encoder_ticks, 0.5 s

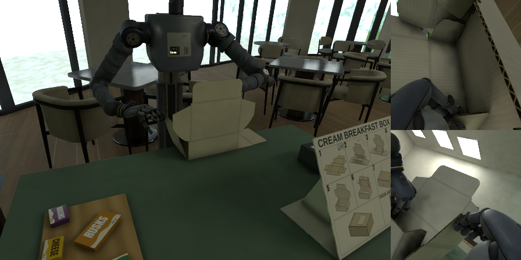R joints -21 34 1 113 122 -34 -91, 432 -191 882, 54 57 -62, 43 45 78, 80, tips 15 -1 124, 21 93 126, 5 94 125, -13 95 122, -28 96 107. L joints 36 42 -69 116 7 -56 7, 512 113 831, 54 29 -79, -50 87 -2, 0, tips 15 -39 123, 24 -50 125, 4 -51 125, -10 -43 56, -22 -42 51. Torso joints 709. Base. Camera 1348 -348 1311, -84 31 -44, 33 94 3
1803,2436,2060,3331,3434,1656,1015,80,15,-1,124,21,93,126,5,94,125,-13,95,122,-28,96,107,2463,2526,1262,3365,2127,1412,2124,0,15,-39,123,24,-50,125,4,-51,125,-10,-43,56,-22,-42,51,709,0,0,2048

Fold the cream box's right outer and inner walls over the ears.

1828,2527,1979,3399,3365,1758,1131,81,15,-1,124,21,94,125,5,94,125,-13,96,122,-27,96,106,2464,2526,1261,3354,2135,1419,2122,0,23,-74,104,17,-27,112,5,-40,120,-10,-44,56,-22,-42,51,708,0,0,2048
